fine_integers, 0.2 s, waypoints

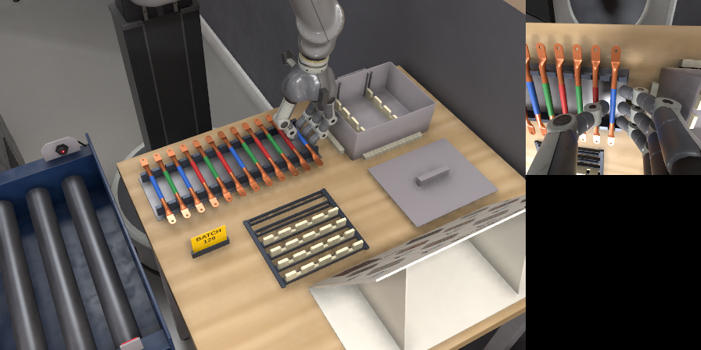R 497 123 881, 0 -10 -99, 2 99 -10, 13, tips 0 -19 176, 30 17 178, 0 17 178, -30 17 179. Base. Camera 1222 -352 1714, -58 30 -75, 47 88 -1
49703,12267,88149,-363,-31333,1645,1282,0,-1871,17551,3034,1740,17807,0,1741,17822,-3034,1721,17864,0,0,0

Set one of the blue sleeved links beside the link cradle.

49702,12253,87800,-378,-31394,1671,1352,0,-1934,17571,3034,1673,17807,0,1667,17821,-3034,1642,17857,16,0,-1
